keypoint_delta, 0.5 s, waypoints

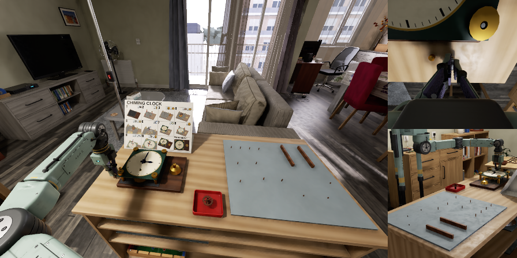R -397 565 465, -1 100 0, -9 0 -100, 3. Base. Camera 606, 0 56 83, 100 0 0

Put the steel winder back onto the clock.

R510416499499500495500500504 B500500500
